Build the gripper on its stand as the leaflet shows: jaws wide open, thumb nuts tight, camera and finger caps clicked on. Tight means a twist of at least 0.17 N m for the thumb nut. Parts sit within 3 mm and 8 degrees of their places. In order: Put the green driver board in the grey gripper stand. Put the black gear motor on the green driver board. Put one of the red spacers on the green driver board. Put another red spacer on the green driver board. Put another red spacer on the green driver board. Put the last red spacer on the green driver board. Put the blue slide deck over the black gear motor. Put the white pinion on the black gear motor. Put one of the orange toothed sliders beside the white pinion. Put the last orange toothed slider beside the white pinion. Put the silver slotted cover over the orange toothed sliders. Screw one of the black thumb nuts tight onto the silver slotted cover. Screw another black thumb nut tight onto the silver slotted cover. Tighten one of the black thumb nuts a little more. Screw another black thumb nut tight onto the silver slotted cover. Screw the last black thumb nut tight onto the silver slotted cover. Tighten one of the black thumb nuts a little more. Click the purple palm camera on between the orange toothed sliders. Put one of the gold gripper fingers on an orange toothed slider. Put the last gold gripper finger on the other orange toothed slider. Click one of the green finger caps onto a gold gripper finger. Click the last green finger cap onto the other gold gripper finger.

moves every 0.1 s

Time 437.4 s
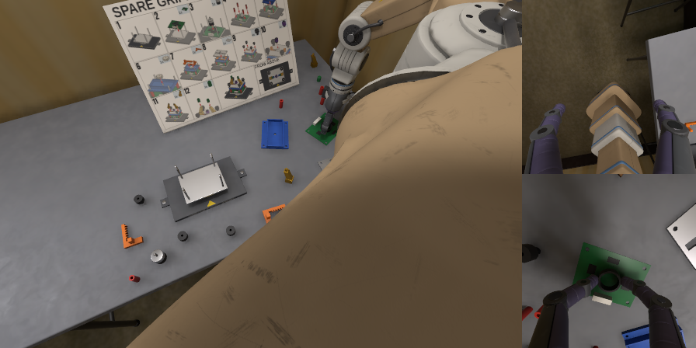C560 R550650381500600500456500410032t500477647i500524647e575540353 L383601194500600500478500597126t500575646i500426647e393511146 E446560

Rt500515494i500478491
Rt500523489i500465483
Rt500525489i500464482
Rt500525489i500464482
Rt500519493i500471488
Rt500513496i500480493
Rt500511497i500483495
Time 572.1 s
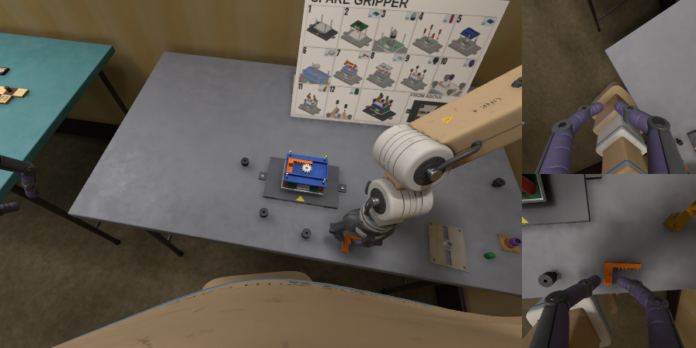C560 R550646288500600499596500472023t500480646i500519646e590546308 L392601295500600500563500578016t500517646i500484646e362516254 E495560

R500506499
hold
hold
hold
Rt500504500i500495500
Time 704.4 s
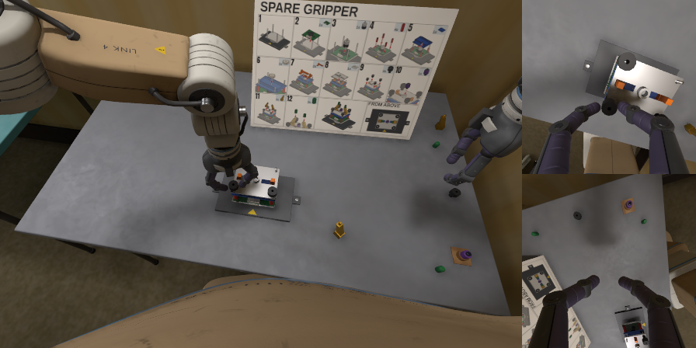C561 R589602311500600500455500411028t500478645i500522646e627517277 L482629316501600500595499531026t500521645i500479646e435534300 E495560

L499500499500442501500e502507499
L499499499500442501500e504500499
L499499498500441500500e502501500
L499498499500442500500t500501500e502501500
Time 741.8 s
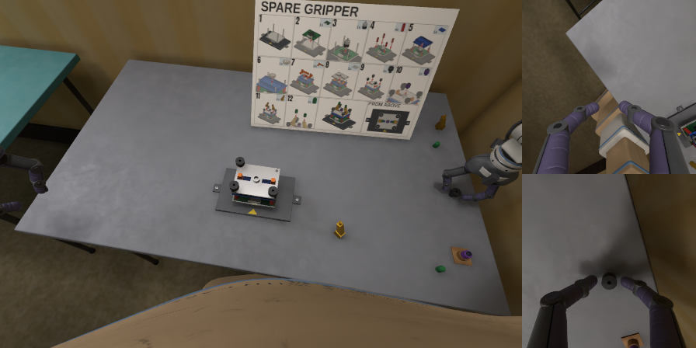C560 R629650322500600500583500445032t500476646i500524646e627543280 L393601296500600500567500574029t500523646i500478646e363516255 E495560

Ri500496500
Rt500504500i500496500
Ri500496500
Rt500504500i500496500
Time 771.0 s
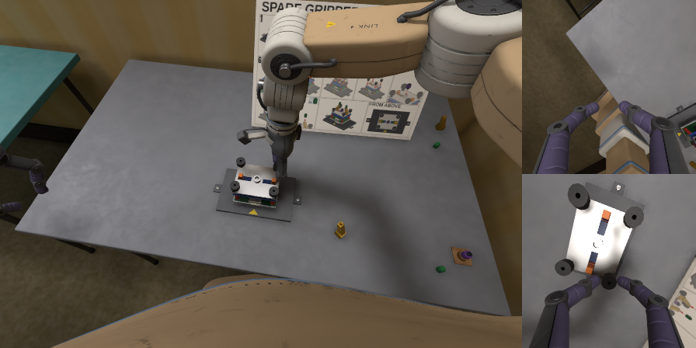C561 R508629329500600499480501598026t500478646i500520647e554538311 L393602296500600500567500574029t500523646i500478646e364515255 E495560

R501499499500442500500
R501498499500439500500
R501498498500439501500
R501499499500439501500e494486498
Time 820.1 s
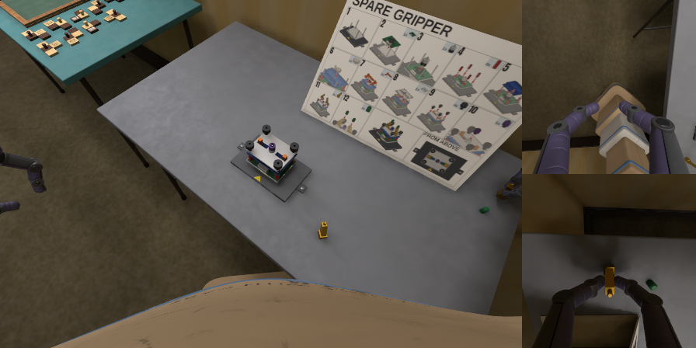C560 R660646322500600500435500424008t500488645i500512646e620552287 L393601296500600500567500574029t500523646i500478646e363515255 E495560

Rt500524486i500465478
Rt500523487
hold
hold
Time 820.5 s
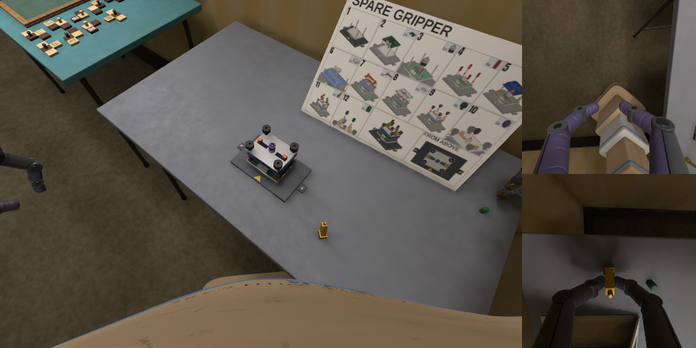C560 R660646322500600500435500424007t500489645i500512646e620552287 L393600296500600500567500574029t500523646i500478646e363515255 E495560

R498484499t500522488
R496470499
R488458500500501500500
R477456500
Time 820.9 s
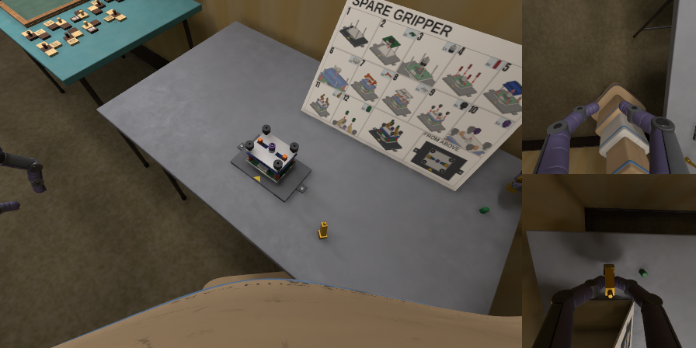C560 R657634322500600500435501424007t500489645i500512646e625543283 L393600296500600500567500574029t500523646i500478646e363515255 E495560

R462464502
R452476504
R445486506
R443491506
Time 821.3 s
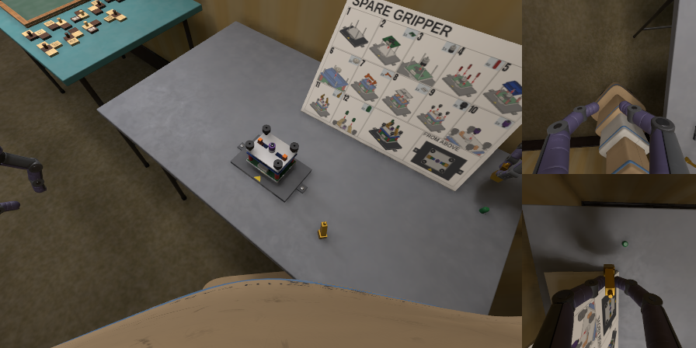C560 R638625325501600500435501424007t500489645i500512646e631536275 L393601296500600500567500574029t500523646i500478646e363515255 E495560

R442494506
R443494506
R444494505500499501500e489494518 Le501499501
R444494505e487491520
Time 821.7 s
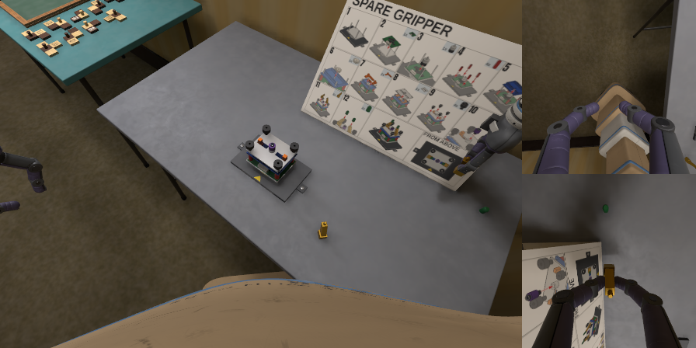C560 R615623328501600501435501424007t500489645i500512646e629534279 L393600296500600500567500574029t500523646i500478646e363515255 E495560

R443494506e482491524
R444494506e478490527
R444494506
R444494506e473492528
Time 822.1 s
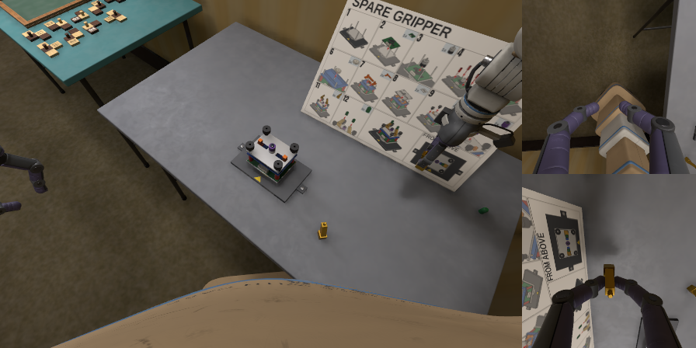C560 R592622331501600501435501424007t500489645i500512646e621531289 L393601296500600500567500574029t500523646i500478646e363515255 E495560

R445495505e469492528
R446493506e464493528
R446493506e464496526
R446494506e458494525
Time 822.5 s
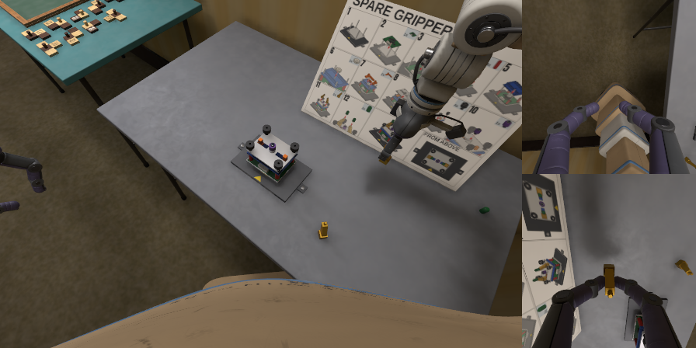C560 R569619334501600500435501424007t500489645i500512646e607528300 L393601296500600500567500574029t500523646i500478646e363515255 E495560

R445495506e455492523
R445494506e454494520
R446494506e452499517
R445494506e451500514
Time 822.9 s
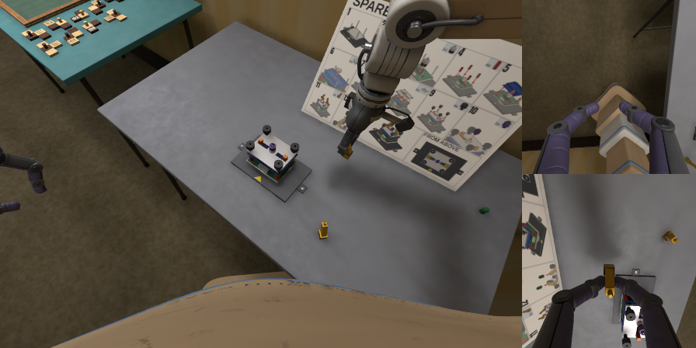C561 R546618337501600500435501424007t500489645i500512646e589526309 L393601296500600500567500574029t500523646i500478646e363515255 E495560

R446494506
R446494506
R447493506
R447495505
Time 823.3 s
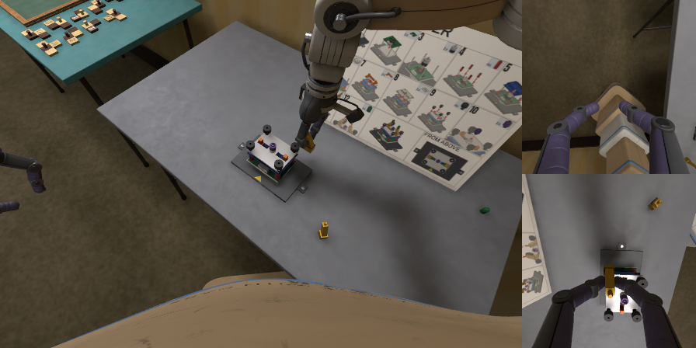C561 R523615340501600500435500424007t500489645i500512646e567526312 L393601296500600500567500574029t500523646i500478646e364515255 E495560

R451496505
R458497504
R472504503
R486510501
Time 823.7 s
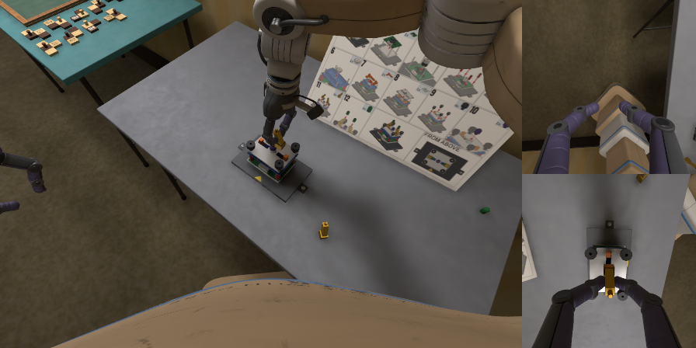C561 R508616342501600500435500424007t500489645i500512646e548528309 L393601296500600500567500574029t500523646i500478646e364514255 E495560

R497508500
hold
hold
hold
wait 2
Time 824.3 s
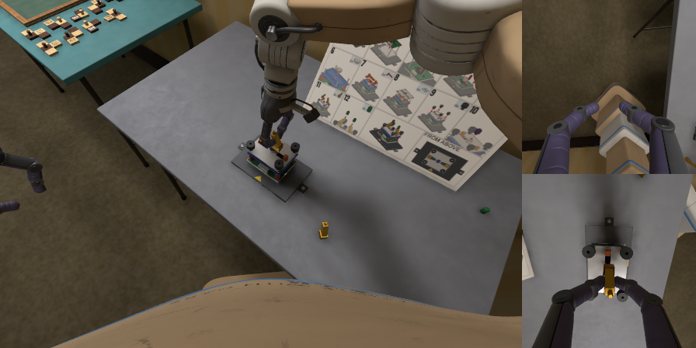C561 R507618342500600500435500424007t500489645i500512646e546530309 L393601296500600500567500574029t500523646i500478646e364514255 E495560

R504499498
hold
hold
hold
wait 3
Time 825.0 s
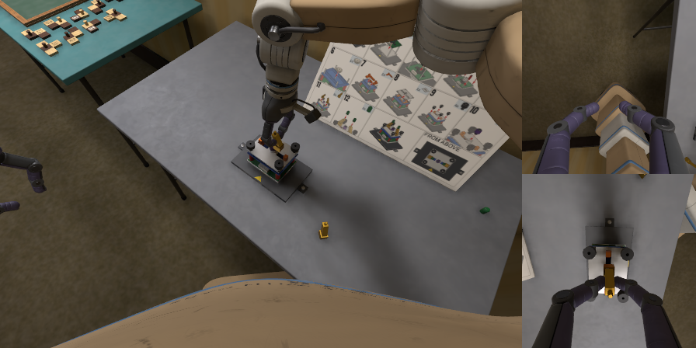C561 R508618342500600500435500424007t500489645i500512646e547529309 L393601296500600500567500574029t500523646i500478646e364514255 E495560

R505500496499499501500
R509500494498499502500
R512501493497499502500
R511501493497500502500
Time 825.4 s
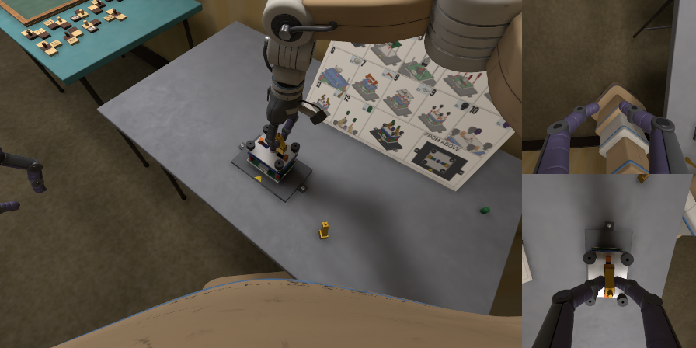C561 R510619340498600498436497423007t500489645i500512646e552530310 L393601296500600500567500574029t500523646i500478646e364514255 E495560

R508503494498500501500
R506504496498500501500
R504503497
hold
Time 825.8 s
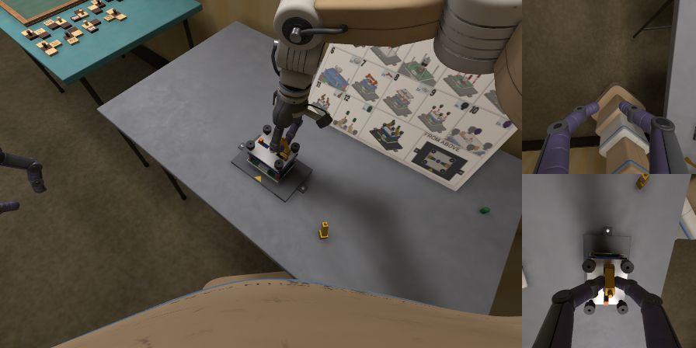C561 R512620339497600495436494423007t500489645i500512646e554531311 L393601296500600500567500574029t500523646i500478646e364515255 E495560

hold
hold
R502500499
R502502499
R501503499
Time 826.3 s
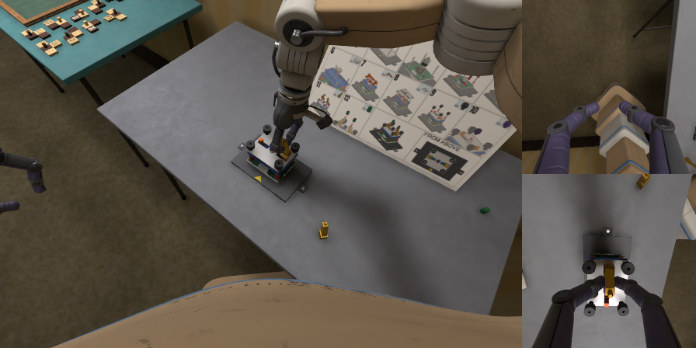C561 R512621339497600495436494423007t500489645i500512646e555531311 L393601296500600500567500574029t500523646i500478646e364515255 E495560

R501504498
R501504498501500500500
R501504498
R501504499
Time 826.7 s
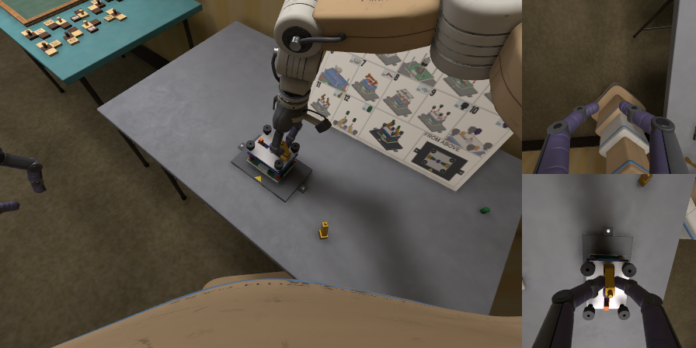C561 R512624339497600496436495423007t500489645i500512646e554533311 L393601296500600500567500574029t500523646i500478646e364515255 E495560

R501504499
R501503499
hold
hold
hold
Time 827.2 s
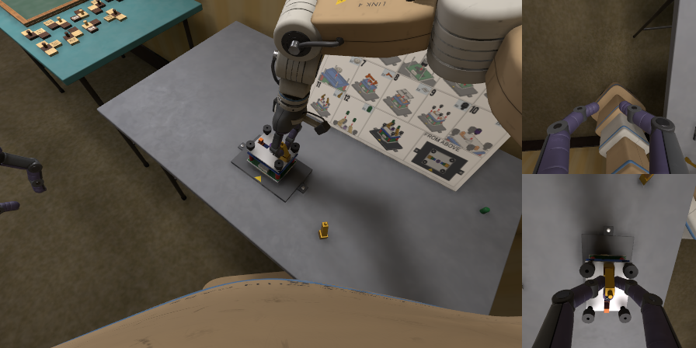C561 R512625339497600496436495423007t500489645i500512646e554534311 L393601296500600500567500574029t500523646i500478646e364515255 E495560

R502499498
R503499497
hold
hold
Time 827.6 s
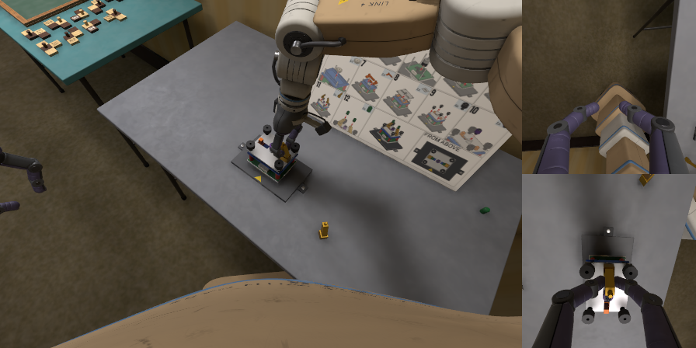C561 R513625339497600496436495423007t500489645i500512646e555534311 L393601296500600500567500574029t500523646i500478646e364515255 E495560

hold
Rt500511495i500481491
Rt500499500i500499500
Rt500498500i500502500
Rt500497500i500503500
hold
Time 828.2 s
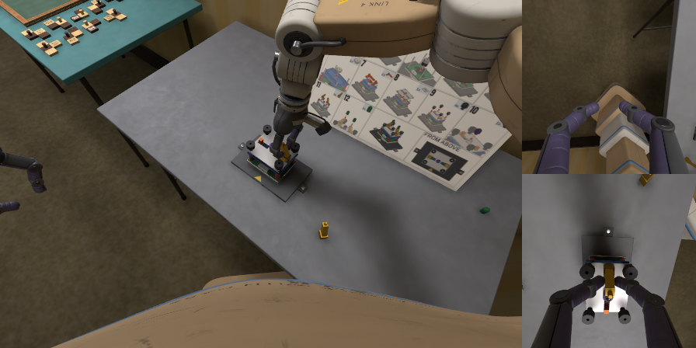C561 R513625339497600496436495423013t500486645i500515646e555534311 L393601296500600500567500574029t500523646i500478646e364514255 E495560

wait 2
Rt500499500i500501500
Rt500498500i500502500
Rt500498501
Rt500498501
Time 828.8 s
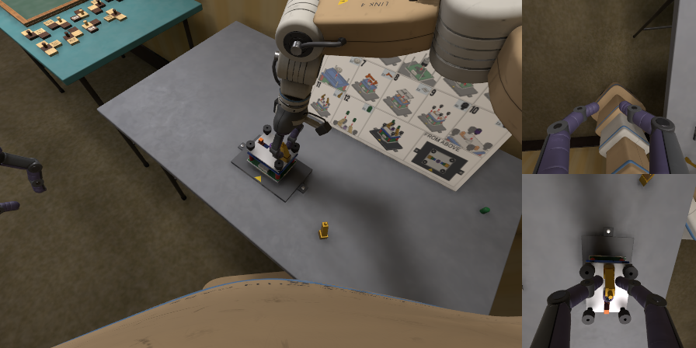C561 R513625339497600496436495423018t500483646i500517646e555534311 L393601296500600500567500574029t500523646i500478646e364515255 E495560

R501491499t500495501i500504501
R501479499
R503471496500494500500i500503500
R505471491500484500500
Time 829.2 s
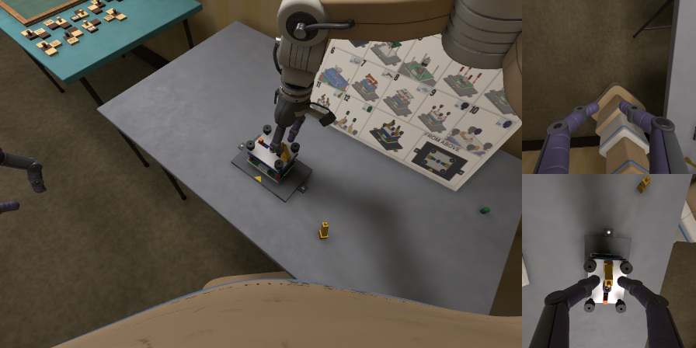C561 R513617338497600496441495419025t500478646i500520647e556529311 L393601296500600500567500574029t500523646i500478646e364515255 E495560

R508480485500475500500e509479499
R512496479500469499500
R514506476500465499500
R514509475501464500500
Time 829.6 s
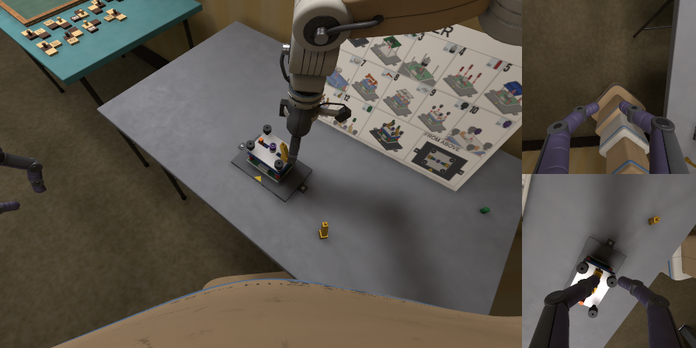C561 R517616330500600496483496402026t500478646i500521646e561523311 L393601296500600500567500574029t500523646i500478646e364515255 E495560

R514509475501465500500
R514509475500465500500
R514508476500465500500
R514509476500465501500
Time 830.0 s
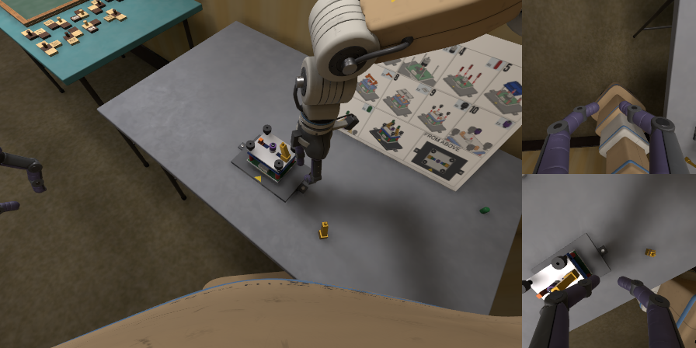C560 R523620320501600498533498406026t500478646i500521646e567522311 L393601296500600500567500574029t500523646i500478646e364515255 E495560

R513509475500465501500e509498500
R514509475500465500500e507497500
R514509475500465500500e506498500
R514509475500464501500
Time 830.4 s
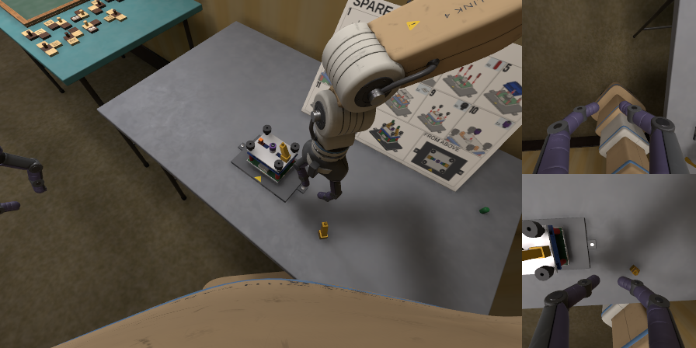C560 R528624310502600499575498434026t500478646i500521646e570522311 L393601296500600500567500574029t500523646i500478646e364515255 E495560

R514509475500464501500
R514509475500465501500
R515510475500465501500
R514510476500465501500
